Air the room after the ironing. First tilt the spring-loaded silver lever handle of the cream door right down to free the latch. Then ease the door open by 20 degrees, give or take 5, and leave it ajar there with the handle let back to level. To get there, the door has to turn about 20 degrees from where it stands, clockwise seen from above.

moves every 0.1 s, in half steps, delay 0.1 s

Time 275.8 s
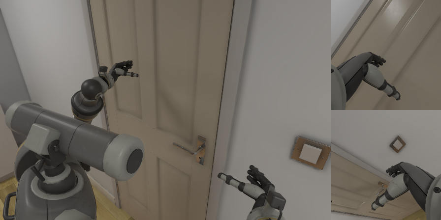C528 R540590340454504589587525544081t513490603i518589604m503590605r489590602l476588586e523656264 L465566465593505537534528410081t513510603i518411604m503411605r489410602l476412586e397637453

hold
R497492499e498490488 L497494499e511502499
R494478497501500497500e490468469 L494478497501500497500e527498494
R493460495e481446458 L490460494e537490488
R493448495e477430460 L490448494502500499500e541478484
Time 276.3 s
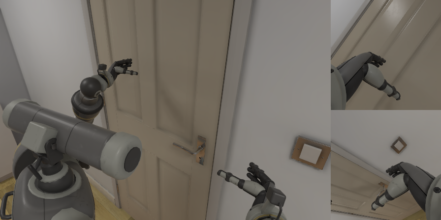C528 R539587339454505589587524544081t513490603i518589604m503590605r489590602l476588586e522653261 L464562465593504537534528410081t513510603i518411604m503411605r489410602l476412586e400637452

R496442497502500499500e479424463 L494442497e547470482
R500450500e482430471 L500450500500500500500e544470480
R503458501e481440479 L505458502e534474479
R503464501498500501500e481444483 L504462503e527476475
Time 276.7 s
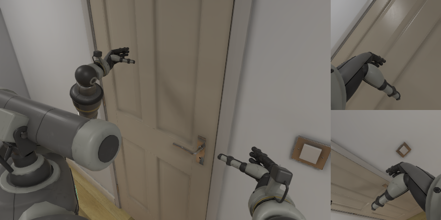C528 R538575339454504589587522544081t513490603i518589604m503590605r489590602l476588586e518638253 L463551464593503537534528410081t513510603i518411604m503411605r489410602l476412586e409631449

R503462501e482444485 L503462501e530474472
R504464503e482444485 L504464503e532476471
R504466503e484444484 L506464503499500503500e535476469
R506468503499500503500e483444482 L506466503e542476465
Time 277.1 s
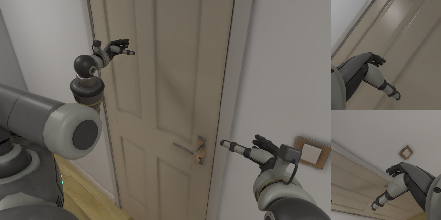C528 R538567339454505589587523544081t513490603i518589604m503590605r489590602l476588586e514626250 L464542464593503537534528410081t513510603i518411604m503411605r489410602l476412586e415626443

R505474502e482446480 L505474502498500501500e543482458
R505488502e485460481 L506488503e543496458
R504498503498502501500e492480486 L506500503e534504471
Le517504490
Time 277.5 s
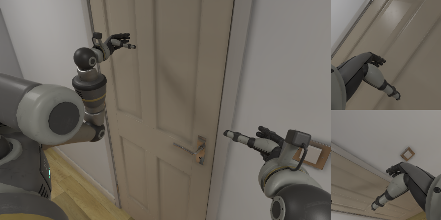C528 R539562339454504589587524544081t513490603i518589604m503590605r489590602l476588586e511615246 L465538465593504536534528410081t513510603i518411604m503411605r489410602l476412586e424622435

R501498502500500500500
L497496499500500500500
hold
L501504497501500502500t500497501i500503501m500503500r500504500l500502501
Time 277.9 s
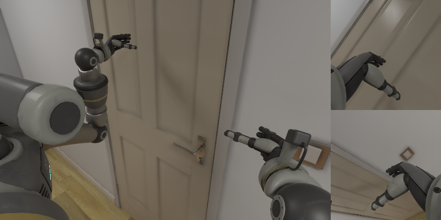C528 R540563340454505589587525544081t513490603i518589604m503590605r489590602l476588586e511615245 L465538465593505537534528410081t513510603i518411604m503411605r489410602l476412586e426623433

L507516496501502506500t500494501i500507501m500507500r500507500l500505503
L514534488503506514500t500490501i500510501m500510500r500510500l500507504
L522554478507510521500t500489500i500510500m500511500r500510500l500507503
L529570474509512527500t500489500i500510500m500511500r500511500l500508503
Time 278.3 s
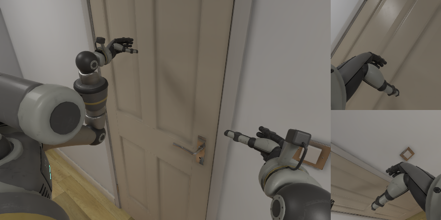C528 R540563340454505589587525544081t513490603i518589604m503590605r489590602l476588586e511614245 L467544463593511534529532410071t513502605i518420606m503419605r490419602l476418589e424625433

R500500500 L535580473509512532500t500489500i500510500m500511500r500511500l500509502
L537582472510512534500t500494500i500503500m500502500r500506500
L538582469510514534500t501483499i500508500m500504500r500504500l500505501e451534482
L538582469510514534500t500499500i500501500e450528485
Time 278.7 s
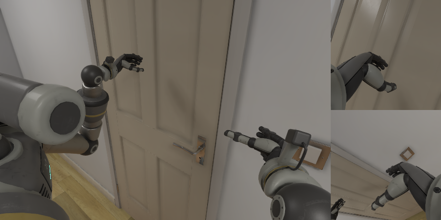C528 R540563340454505589587525544081t513490603i518589604m503590605r489590602l476588586e511615245 L475561457591530527512543411050t513491605i518429606m503428605r490430602l477428591e416634428

L537582472510514534500t500496500i500503500
L540582473511514533500t499505500i500499500m500502500r500501500l500501500
L540582473510514534500
L540582473510512534500
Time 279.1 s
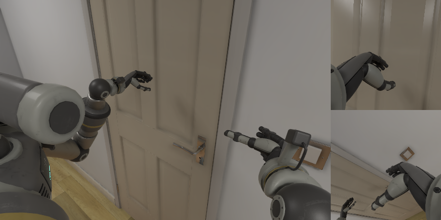C528 R540563340454505589587525544081t513490603i518589604m503590605r489590602l476588586e511614245 L483580451584550521492551414043t513487605i518432606m503431605r490431602l477430592e407640424

L541582475510512534500
L542584476510514534500
L542582476509514532500e485500502
L542584476509514532500
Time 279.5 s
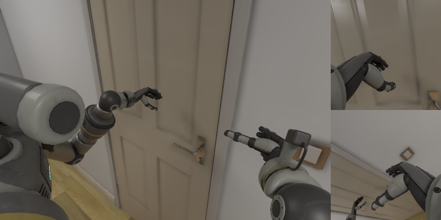C528 R540563340454505589587525544081t513490603i518589604m503590605r489590602l476588586e511614245 L491598445571568518471552420045t512489604i518432606m503432605r490431602l477430592e402642423

L543584478510514534500
L544584480510514534500
L545582482511512533500
L544584484510512531500
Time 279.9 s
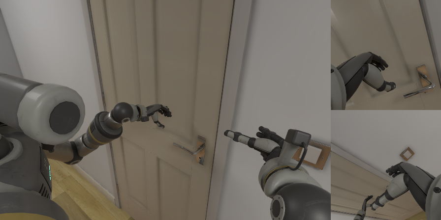C528 R540563340454505589587525544081t513490603i518589604m503590605r489590602l476588586e511614245 L500616440555582517451548427045t512489604i518432606m503432605r490431602l477430592e402642423

L542582488507512528500
L539576492506510522500
L535568497503506514500e512504493
L528564500502504508500e507506492
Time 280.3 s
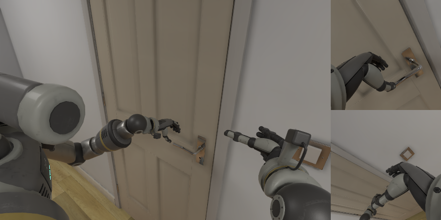C528 R540563340454505589587525543081t513490603i518589604m503590605r489590602l476588586e511614245 L508634438540590519437541434045t512489604i518432606m503432605r490431602l477430592e406642422

L523556503502502503500e503510489
L520550507
L518546508
L514540508
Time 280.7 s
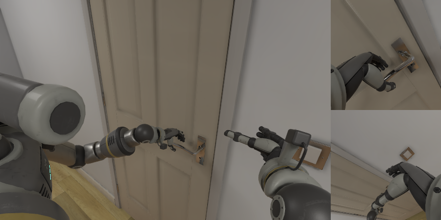C528 R540563340454505589587525544081t513490603i518589604m503590605r489590602l476588586e511614245 L514647440537591519436540435045t512489604i518432606m503432605r490431602l477430592e407645419

L510528506
L506514503
L503506501
hold
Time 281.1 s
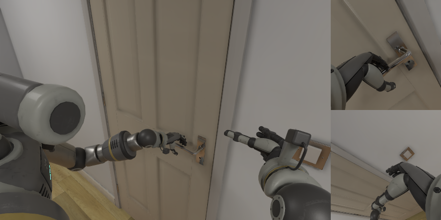C528 R540563340454505589587525544081t513490603i518589604m503590605r489590602l476588586e511614245 L515651440538591519436540435045t512489604i518432606m503432605r490431602l477430592e408646418

hold
L503506501t500498500i500502500m500502500r500502500l500502500
L507518501t500495500i500505500m500505500r500505500l500505500
L514534501t500491500i500508500m500509500r500508500l500508500
L518544504499500498500t500489500i500510500m500510500r500510500l500510500
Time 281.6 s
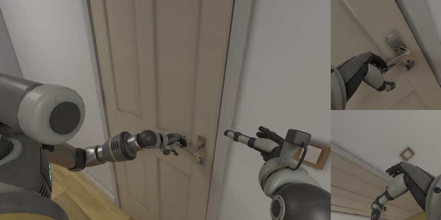C528 R540563340454505589587525544081t513490603i518589604m503590605r489590602l476588586e511614245 L516653440538591519436541435042t512488604i518433606m504434605r490433602l477432592e408646417

L519546501494500494500t500489500i500511500m500511500r500511500l500511500
L517542497490500490500t501493499i500505499m500502499r500507500l500506500
L515532494485500481500t500501500i500502500m500501500r500501500l500501500
L513532490479500475500t500500501i500502500m500502500r500501500l500498500
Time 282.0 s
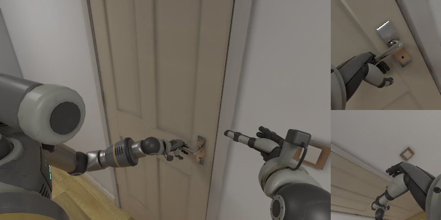C528 R540563340454505589587525544081t513490603i518589604m503590605r489590602l476588586e511614245 L520661441542590516437541433018t513476604i518445606m504445605r490445602l477444592e409648413

L514532488475500473500t500498500i500502500m500501500r500502500l500501500
L517530486473500472500t502483495i500509497m500505498r500502500l500501500e492516474
L518528483474500471500t500498500i500501500m500501500e496516472
L518528483474500471500t500495499i500503500m500501500l500502500
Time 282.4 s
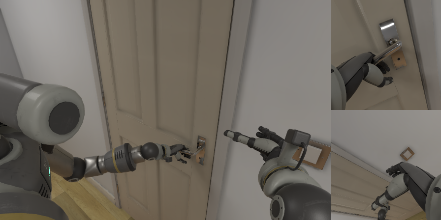C528 R539563340454505589587525544081t513490603i518589604m503590605r489590602l476588586e511615245 L523665438558581501445540427013t513472604i518448605m504446605r490447602l477444592e407651409

L520526479473500469500t500492497i500504499m500502500
L522524478473500469500t499504501i500498500m500500501
L520520479475500473500
L519518480477500476500
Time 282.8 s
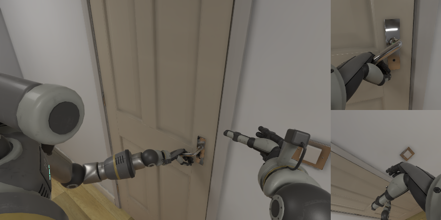C528 R539563340454505589587525544081t513490603i518589604m503590605r489590602l476588586e511615245 L527668435574566487454537420002t513465602i518452604m504448605r490447602l477445592e408654403

L514514480485500481500
L506512478489500488500
L495516466492504493500
L484518456494506494500
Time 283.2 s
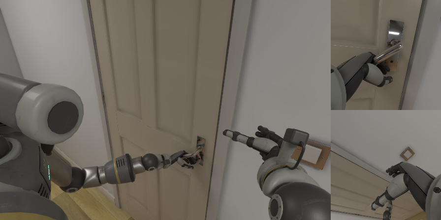C528 R539562340454505589587525544081t513490603i518589604m503590605r489590602l476588586e511614245 L529668433582554481458534416014t512473604i518447605m503447606r490447602l476446592e408656400

L471518445495508496500
L459518436494510497500
L447518426494512497500
L438518422493514495500
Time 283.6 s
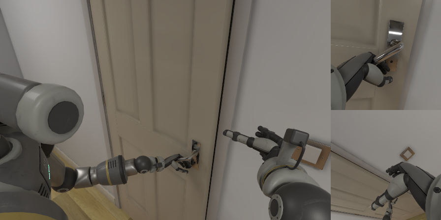C528 R539562340454505589587525544081t513490603i518589604m503590605r489590602l476588586e511615245 L521668425580555475452534419014t512473604i518447605m503447606r490447602l475446592e398656400

L433518421493514495500
L429518423493514495500
L428518426493514495500
L428518428493514495500
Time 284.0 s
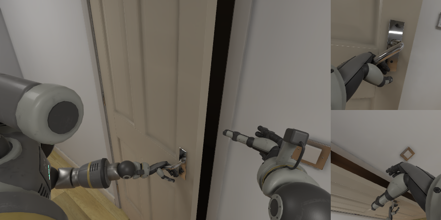C528 R539562340454505589587525544081t513490603i518589604m503590605r489590602l476588586e511615245 L505668412577555466443534425014t512473604i518447605m503447606r490447602l475446592e381654400

L432518433493514495500
L438518439492512498500
L450518448491510496500
L460516454491508496500
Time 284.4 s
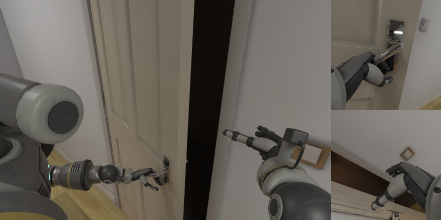C528 R539562340454505589587525544081t513490603i518589604m503590605r489590602l476588586e511615245 L489668402573555459435534432014t512473604i518447605m503447606r490447602l475446592e364648401

L471516461494506497500
L480516468494504497500
L489514481501502502500
L494512490508500507500
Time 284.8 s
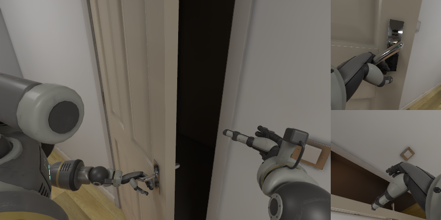C528 R539562340454505589587525544081t513490603i518589604m503590605r489590602l476588586e511615245 L481668397570556455432534435014t512473604i518447605m503447606r490447602l475446592e357643401

L495504503519500510500e496494505
L492496511528500514500
L491492517532498516500
L491490517533498518500
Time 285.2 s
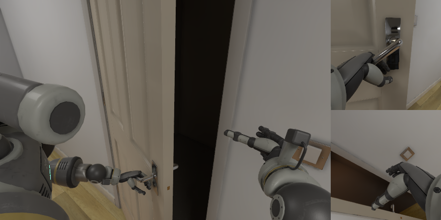C528 R539562340454505589587525544081t513490603i518589604m503590605r489590602l476588586e511614245 L478668399565567464428537441014t512473604i518447605m503447606r490447602l476446592e355641404

L490488515534498520500
L490486515536500519500e506486527
L492484514536500519500
L492482514534500520500
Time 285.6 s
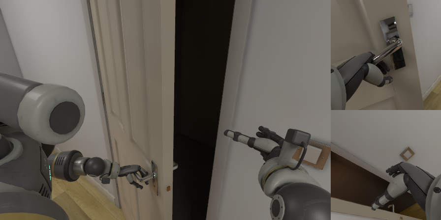C528 R539562340454505589587525544081t513490603i518589604m503590605r489590602l476588586e511614245 L476666403554582482423541451014t512473604i518447605m503447606r490447602l476446592e355638409

L494484510530500517500
L496486509526500513500
L497492506518498511500
L497496504511498508500
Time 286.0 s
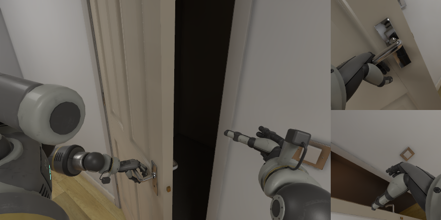C528 R540562340454505589587525544081t513490603i518589604m503590605r489590602l476588586e511614245 L474662407544590501418541459014t512473604i518447605m503447606r490447602l476446592e358636414

L498500501506500503500
hold
hold
L497498502t501502500i500498500m500499499r500499500l500498500
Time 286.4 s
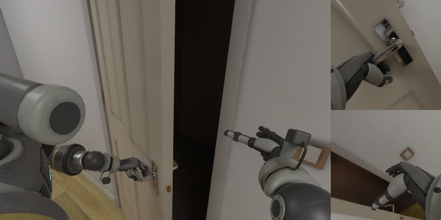C528 R540562340454505589587525544081t513490603i518589604m503590605r489590602l476588586e511614245 L473661408541591506417540461014t512473604i518447605m503447606r490447602l476446592e359636415

L491494505t501506500i500495500m500495499r500495500l500495500
L484488512t500509500i500492501m500492500r500492500l500491500
L477484520t500511500i500490500m500489500r500491500l500489500
L474484531t500511500i500489500m500489500r500490500l501489500
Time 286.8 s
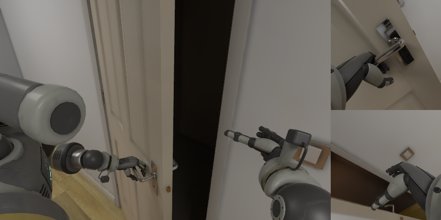C528 R540563340454505589587525544081t513490603i518589604m503590605r489590602l476588586e511615245 L472660409541591506417540461023t513478605i518443605m503443605r490442602l476441592e357633416

L470488537t500512500i500489500m500489500r500489500l501491500
L466490546t500510500i500490500m500490500r500489500l501493500
L459492558m500494500
L446496567
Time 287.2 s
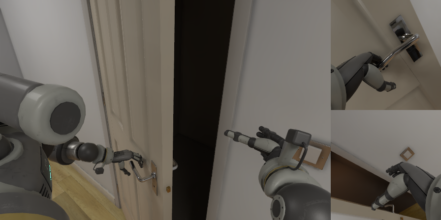C528 R540563340454504589587525544081t513490603i518589604m503590605r489590602l476588586e511615245 L465657417541591506417540461050t512492605i518429605m503429605r490429602l477428592e350622420

L435502569l500498499
L426508548
L422512521
L436512501l500500501
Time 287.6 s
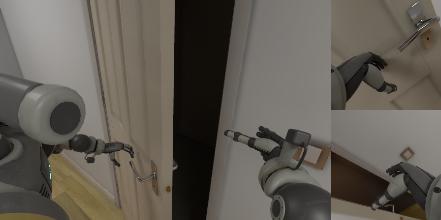C528 R540563340454504589587525544081t513490603i518589604m503590605r489590602l476588586e511615245 L452657429541591506417540462056t512495605i518426605m503427605r490426602l477425591e338608418

L461508492l500501501
L483504494l500500501
hold
hold
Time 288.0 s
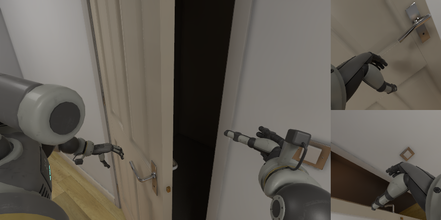C528 R540563340454504589587525544081t513490603i518589604m503590605r489590602l476588586e511615245 L443659429541591506417541462056t512495605i518426605m503427605r490426602l477426592e331604410

hold
hold
hold
hold
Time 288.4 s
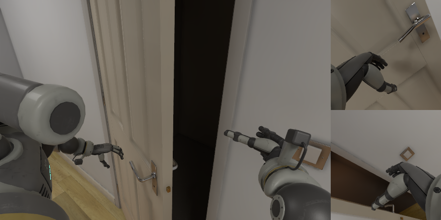C528 R540563340454505589587525544081t513490603i518589604m503590605r489590602l476588586e511615245 L443659429541591506417540461056t512495605i518426605m503427605r490426602l477426592e331604410

hold
hold
hold
hold
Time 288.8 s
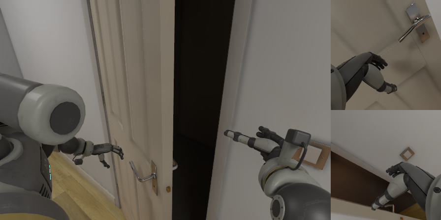C528 R540563340454505589587525544081t513490603i518589604m503590605r489590602l476588586e511614245 L443659429541591506417540461056t512495605i518426605m503427605r490426602l477426592e331604410

done
